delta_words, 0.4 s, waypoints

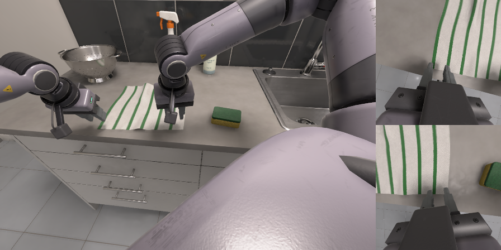R -41 299 373, -6 94 34, 99 0 17, 28. L -283 299 367, -1 87 50, 100 1 1, 28. Camera 1267, 0 68 74, 100 0 0

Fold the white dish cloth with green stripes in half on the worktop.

R right 1 down 34 away 18 cw 1 L right 2 down 32 away 23 tipaway 0
